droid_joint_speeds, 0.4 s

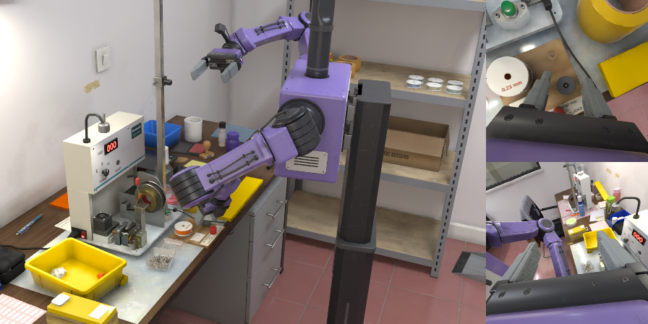R joints 158 70 44 143 -21 -21 154, 363 -32 528, 26 92 -30, 95 -30 -10, 94. L joints 62 22 68 107 6 64 50, 371 -51 36, 36 -34 -87, -69 -73 0, 52. Torso joints 795. Base. Camera -54 1572 1007, 17 -89 -41, -98 -20 4

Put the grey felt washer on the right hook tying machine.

[0.00, 0.00, 0.00, 0.00, 0.00, 0.00, 0.00, 0.00, 0.00, 0.00, 0.00, 0.00, 0.00, 0.00, 0.00, 0.44, 0.000, 0.000, 0.000, 0.000]
